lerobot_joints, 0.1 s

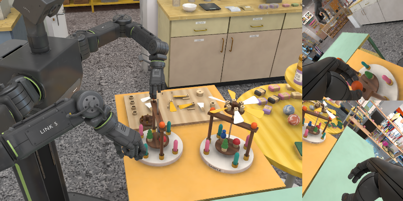R joints 112 75 -96 129 78 -73 48, 454 -251 334, 0 0 -100, 99 17 0, 30, tips 12 18 104, 20 61 105, 6 60 105, -8 34 55, -18 33 50. L joints 94 77 -97 122 113 -57 -43, 401 222 231, 0 0 -100, -18 98 0, 16, tips 13 -24 104, 20 -52 105, 5 -53 105, -9 -35 47, -18 -35 43. Torso joints 783. Base. Camera 668 -802 909, -22 80 -56, 97 26 -1
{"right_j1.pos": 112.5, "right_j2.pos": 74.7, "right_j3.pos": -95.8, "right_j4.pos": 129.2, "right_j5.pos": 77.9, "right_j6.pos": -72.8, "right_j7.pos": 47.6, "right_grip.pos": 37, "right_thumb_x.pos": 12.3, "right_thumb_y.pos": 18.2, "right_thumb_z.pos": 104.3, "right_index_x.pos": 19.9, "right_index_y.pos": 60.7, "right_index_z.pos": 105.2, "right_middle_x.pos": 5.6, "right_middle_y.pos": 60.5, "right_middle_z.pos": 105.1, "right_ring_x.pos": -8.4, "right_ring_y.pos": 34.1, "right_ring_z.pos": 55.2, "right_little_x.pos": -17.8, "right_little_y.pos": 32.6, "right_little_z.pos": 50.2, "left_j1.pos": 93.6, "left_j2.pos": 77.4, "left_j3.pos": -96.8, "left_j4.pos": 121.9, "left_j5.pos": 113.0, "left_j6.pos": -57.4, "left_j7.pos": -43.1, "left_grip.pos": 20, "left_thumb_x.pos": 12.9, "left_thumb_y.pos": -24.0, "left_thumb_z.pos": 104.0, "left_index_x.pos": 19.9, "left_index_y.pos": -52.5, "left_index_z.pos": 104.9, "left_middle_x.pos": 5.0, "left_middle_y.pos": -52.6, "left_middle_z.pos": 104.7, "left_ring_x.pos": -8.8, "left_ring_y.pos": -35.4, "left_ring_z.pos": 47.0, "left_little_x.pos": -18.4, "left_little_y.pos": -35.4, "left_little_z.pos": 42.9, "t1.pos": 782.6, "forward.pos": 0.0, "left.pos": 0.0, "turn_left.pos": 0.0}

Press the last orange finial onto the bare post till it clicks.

{"right_j1.pos": 112.5, "right_j2.pos": 74.7, "right_j3.pos": -95.8, "right_j4.pos": 129.2, "right_j5.pos": 77.9, "right_j6.pos": -72.8, "right_j7.pos": 47.6, "right_grip.pos": 37, "right_thumb_x.pos": 12.4, "right_thumb_y.pos": 18.0, "right_thumb_z.pos": 104.3, "right_index_x.pos": 20.0, "right_index_y.pos": 60.2, "right_index_z.pos": 105.0, "right_middle_x.pos": 5.6, "right_middle_y.pos": 60.2, "right_middle_z.pos": 105.1, "right_ring_x.pos": -8.7, "right_ring_y.pos": 34.0, "right_ring_z.pos": 54.5, "right_little_x.pos": -17.3, "right_little_y.pos": 32.7, "right_little_z.pos": 49.6, "left_j1.pos": 93.5, "left_j2.pos": 77.6, "left_j3.pos": -96.8, "left_j4.pos": 122.0, "left_j5.pos": 113.0, "left_j6.pos": -57.4, "left_j7.pos": -43.3, "left_grip.pos": 2, "left_thumb_x.pos": 14.4, "left_thumb_y.pos": -35.0, "left_thumb_z.pos": 101.0, "left_index_x.pos": 19.0, "left_index_y.pos": -47.1, "left_index_z.pos": 103.2, "left_middle_x.pos": 4.9, "left_middle_y.pos": -48.3, "left_middle_z.pos": 103.1, "left_ring_x.pos": -9.0, "left_ring_y.pos": -35.5, "left_ring_z.pos": 46.7, "left_little_x.pos": -18.0, "left_little_y.pos": -35.5, "left_little_z.pos": 43.0, "t1.pos": 782.6, "forward.pos": -0.1, "left.pos": 0.1, "turn_left.pos": 0.0}
